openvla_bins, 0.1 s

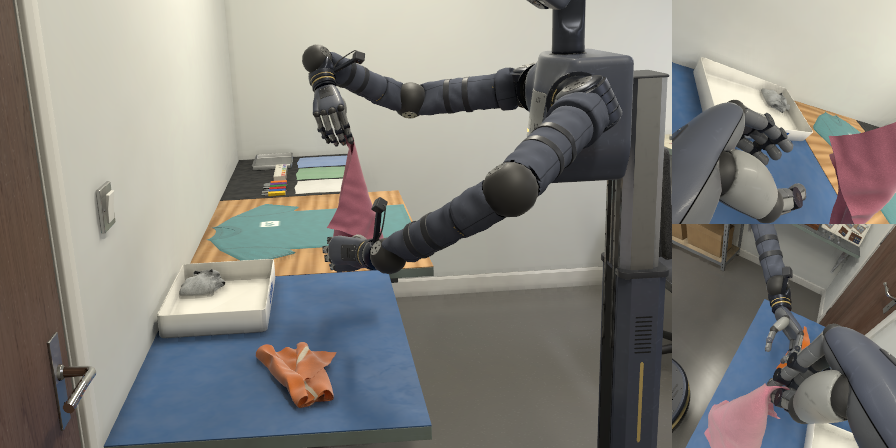R 26 -205 1951, 32 92 24, -3 26 -97, 0, tips 14 44 124, 22 52 126, 5 46 125, -12 47 121, -28 49 109. L 31 44 1826, 15 -3 99, 99 -2 -15, 35, tips 15 -22 124, 21 -72 125, 4 -71 125, -12 -71 121, -27 -74 109. Base. Camera 748, -6 -96 -26

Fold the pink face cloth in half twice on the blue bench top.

129 129 128 127 113 126 0 128 128 128 128 128 128 128 128 128 128 128 128 128 128 128 128 128 128 128 130 128 91 128 128 128 128 128 128 128 128 128 128 128 128 128 128 128 128 128 128
